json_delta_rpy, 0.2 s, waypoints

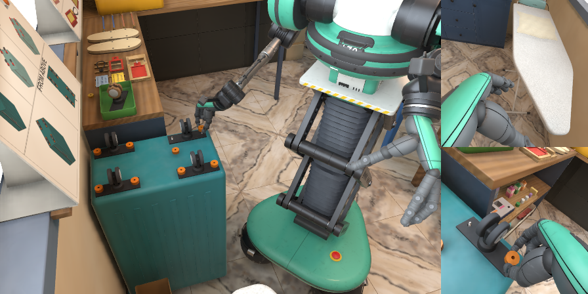R 199 -434 743, 25 -8 -97, -31 -95 1, 10, tips 15 30 124, 15 65 125, 7 44 65, -10 42 58, -21 41 52. L 483 211 1109, 59 -40 -70, -36 -91 21, 96, tips 15 12 123, 21 -106 124, 4 -106 125, -13 -107 122, -28 -104 102. Base. Camera 944 232 1568, -58 -45 -68, -60 80 -2

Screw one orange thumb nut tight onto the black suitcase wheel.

{"right": {"position": {"x": -0.2, "y": -0.1, "z": -2.4}, "grip": 0.00, "thumb": {"thumb_x": 0.5, "thumb_y": 5.5, "thumb_z": -1.3}, "index": {"index_x": 1.0, "index_y": -6.3, "index_z": -1.4}, "middle": {"middle_x": -0.1, "middle_y": 0.0, "middle_z": 0.3}, "ring": {"ring_x": -0.2, "ring_y": 0.2, "ring_z": -0.2}, "little": {"little_x": 0.7, "little_y": -0.8, "little_z": 0.8}}, "left": {"position": {"x": 0.2, "y": -0.3, "z": 0.3}}, "base": {"forward": 0.0, "left": -0.1, "turn_left": 0.0}}
